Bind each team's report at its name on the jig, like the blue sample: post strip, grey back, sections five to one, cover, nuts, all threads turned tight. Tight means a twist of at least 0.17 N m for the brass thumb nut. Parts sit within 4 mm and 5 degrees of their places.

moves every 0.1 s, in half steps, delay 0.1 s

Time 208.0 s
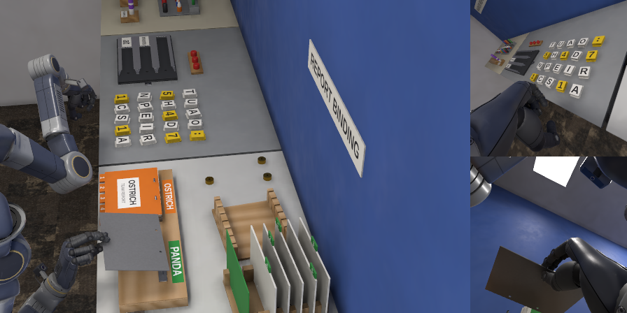C535 R422791569591484538485401495000t515541624i523554625m507554625r490542556l478542551e375799478 L387785702500600500456500410017t517476606i517430607m506456574r490460566l478460559e393779622

hold
R501498497
hold
hold
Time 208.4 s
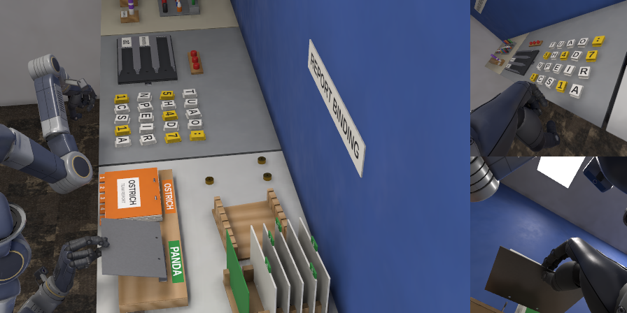C535 R422793569592485535485401498000t515541624i523554625m507554625r490542556l478542551e376799478 L388785702500600500456500410017t517476606i517430607m506456574r490460566l478460559e393779622

R502506499503502496500t502512496i499492497m499494497r500501499
R503514501505502493500
R503516501507502492500
R502514499507502492500
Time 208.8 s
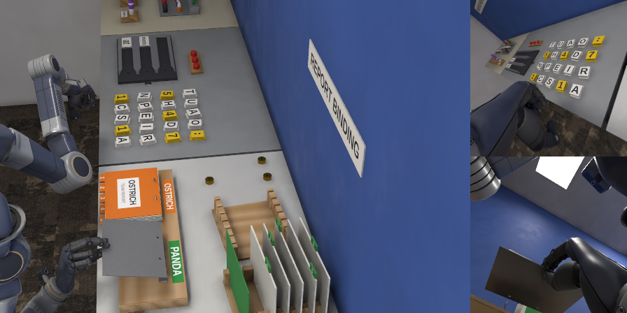C535 R422794569592482534482402496000t515541624i524554625m506554625r490542556l478542551e379800481 L387785702500600500456500410017t517476606i517430607m506456574r490460566l478460559e393779622

R502512499505502496500
R501508497
R498508496
R498508496
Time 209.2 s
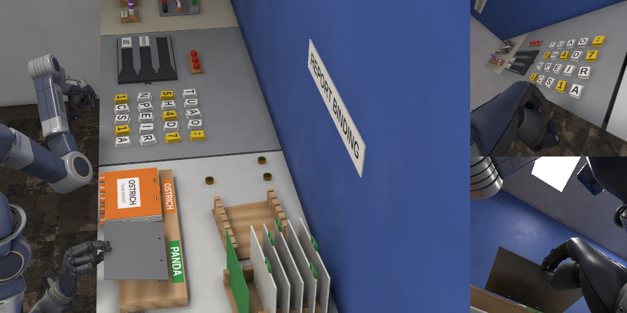C535 R423797569592478532479403493000t515541624i524554625m506554625r490543556l478542550e384801484 L388785702500600500456500410017t517476606i517430607m506456574r490460566l478460559e393779622

R501506497
R500506496
R499506498
R498506501
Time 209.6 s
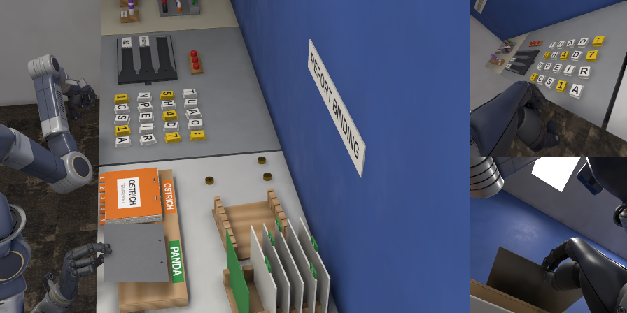C535 R423799569592478532479403493000t515541624i524554625m506554625r490543556l478542550e385801485 L388785702500600500456500410017t517476606i517430607m506456574r490460566l478460559e393779622

R498512501
R499522498
R500528496
R500526496
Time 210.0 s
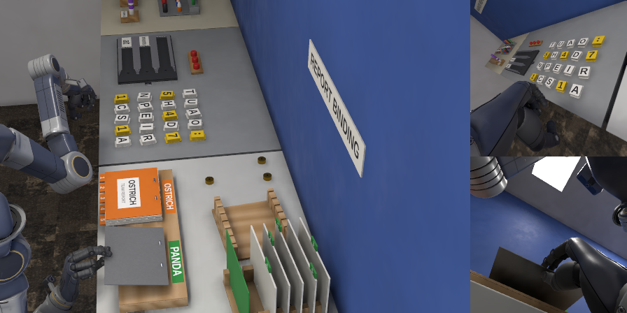C535 R422802569592478532479403493000t515541624i524554625m506554625r490543556l478542550e389802487 L387785702500600500456500410017t517476606i517430607m506456574r490460566l478460559e393779622

R499514498
hold
hold
hold
